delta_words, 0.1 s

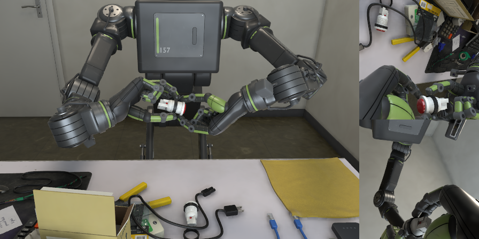R -15 265 647, 97 23 3, 12 -62 78, 28, tips 16 24 124, 24 67 125, 6 68 126, -9 40 57, -22 41 52. L 13 270 645, -89 -10 44, 23 -94 25, 14, tips 16 -27 124, 16 -68 125, 7 -45 63, -10 -43 56, -22 -42 51. Camera 499, 0 42 91, 100 -1 0

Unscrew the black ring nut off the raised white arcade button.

R left 1 tipaway 7 cw 1 open 6t500497500i500504500m500504500r500499501l500499500 L away 1 tipnear 6 ccw 1 close 14t503475492i503524492m500501501r500500500l501500501
